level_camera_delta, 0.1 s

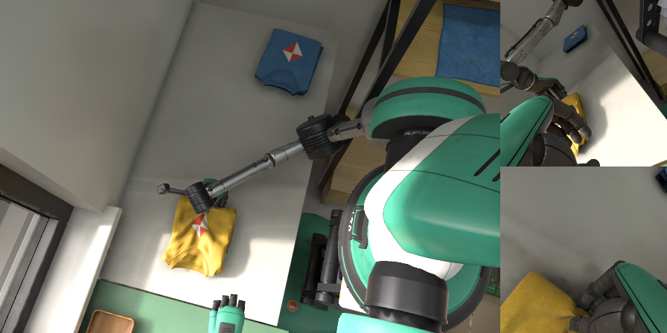R -125 1171 290, -6 95 -32, 22 33 92, 0, tips 15 36 126, 22 53 126, 2 51 127, -13 47 122, -28 49 110. L -33 1051 -17, 2 99 14, -14 14 -98, 28, tips 15 -25 124, 21 -68 125, 4 -69 125, -12 -69 122, -28 -71 109. Base. Camera 1199, 0 94 33, 100 0 0

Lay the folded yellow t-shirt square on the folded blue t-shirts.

R505496511495503502499t503529488i498485493m502490495r500500500l500500500 L500500500t500500500i500499500m500500500r500500500l500500500 B500500500
